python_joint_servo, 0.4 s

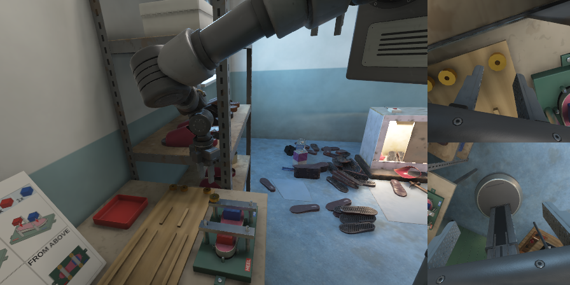R joints 154 7 -129 125 -32 39 -154, 378 -89 537, 0 0 -100, 0 -100 0, 110. L joints 56 46 -84 88 -69 -22 52, 464 357 79, 0 0 -100, -96 -27 0, 40. Torso joints 942. Base. Camera -138 632 488, 82 -43 -38, -48 -87 -6
right.servo_j([2.694, 0.125, -2.253, 2.177, -0.551, 0.681, -2.694])
right.gripper.move(0.110)
left.servo_j([0.973, 0.803, -1.468, 1.528, -1.199, -0.383, 0.905])
left.gripper.move(0.040)
torso.move(0.942)
base.move(0.000, 0.000, 0.000)

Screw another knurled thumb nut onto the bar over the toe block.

right.servo_j([2.693, 0.125, -2.254, 2.175, -0.551, 0.682, -2.695])
left.servo_j([0.961, 0.793, -1.469, 1.499, -1.179, -0.386, 0.898])
